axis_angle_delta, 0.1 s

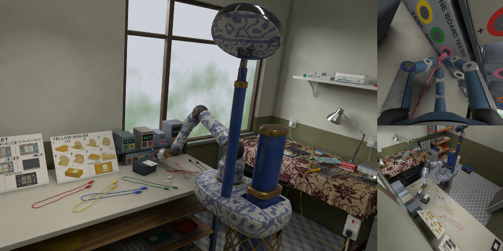R 731 49 43, 86 1 -51, 26 -87 42, 17, tips 0 -17 146, 14 8 147, -15 8 147. Base. Camera -874 1087 818, 75 -61 -26, -61 -79 9

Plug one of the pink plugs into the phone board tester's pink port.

position: 0.2 0.0 -0.3; rotation: -0.03 -0.99 -0.15 3.6; gripper: 1.2; thumb: 0.0 0.5 0.0; index: 0.1 0.0 0.0; middle: 0.5 -0.3 0.0
base: 0.0 0.0 0.0
